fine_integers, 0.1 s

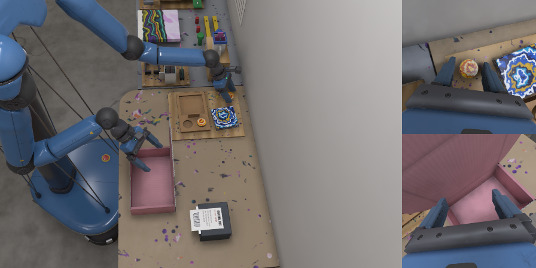R 418 -175 158, 66 -22 -72, -31 -95 0, 94. L 715 233 31, 49 -13 -86, -25 -97 0, 56. Base. Camera 547 -780 1372, 3 51 -86, 100 6 7
41789,-17479,15751,27709,-4487,11268,9400,71460,23295,3108,29476,-3702,7940,5619,0,0,0

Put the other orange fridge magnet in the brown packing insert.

41790,-17476,15753,27707,-4487,11272,9400,71471,23297,3120,29476,-3703,7953,3419,-2,-7,-1
